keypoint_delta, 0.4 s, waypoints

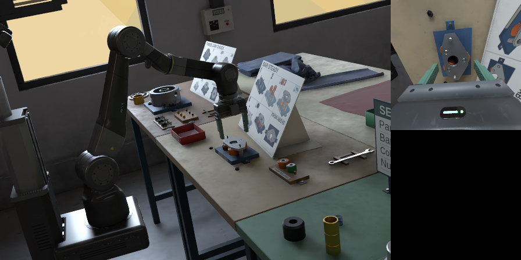R 42 607 1654, 0 100 0, 94 0 34, 88. Base. Camera 697, -6 33 94, 99 17 0

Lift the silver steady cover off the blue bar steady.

R500532500 B500500500
